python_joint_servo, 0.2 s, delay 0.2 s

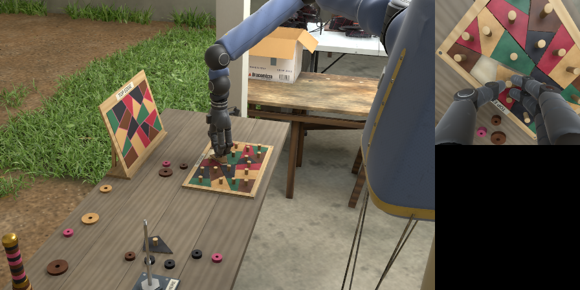R joints 94 65 -122 109 -63 -8 5, 625 -483 52, 1 0 -100, -61 79 -1, 7, tips 0 -15 177, 15 15 178, -15 15 178. Torso joints 834. Base. Camera 358 1130 966, 15 -87 -48, -99 -17 0
arm.servo_j([1.645, 1.134, -2.127, 1.909, -1.092, -0.141, 0.081])
arm.gripper.move(0.007)
arm.move_thumb(0.000, -0.015, 0.177)
arm.move_index(0.015, 0.015, 0.178)
arm.move_middle(-0.015, 0.015, 0.178)
torso.move(0.834)
base.move(0.000, 0.000, 0.000)

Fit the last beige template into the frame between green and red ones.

arm.servo_j([1.627, 1.194, -2.111, 1.915, -1.011, -0.115, 0.023])
arm.gripper.move(0.005)
arm.move_thumb(0.000, -0.013, 0.176)
arm.move_index(0.015, 0.013, 0.177)
arm.move_middle(-0.015, 0.014, 0.178)
